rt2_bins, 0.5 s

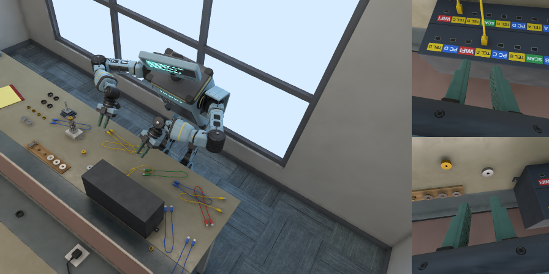R 511 -246 195, 63 13 -77, -21 98 0, 27. L 561 108 250, 65 -13 -74, 20 98 0, 27. Base. Camera 1342 876 1568, -62 -31 -72, -56 82 12

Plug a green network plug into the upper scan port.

0 128 128 128 128 128 128 193 88 144 74 131 146 65 193 128 128 128
